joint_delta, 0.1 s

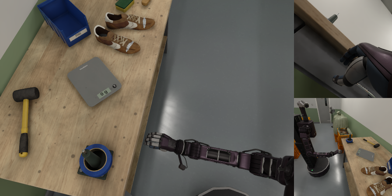R joints -2 18 -7 87 7 21 10, 538 -192 49, 90 15 -41, 40 7 91, 36, tips 13 15 104, 18 64 105, 4 64 105, -11 64 102, -24 66 92. Torso joints 627. Camera 408 64 1027, 20 -42 -88, -94 -35 -4

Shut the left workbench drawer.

done
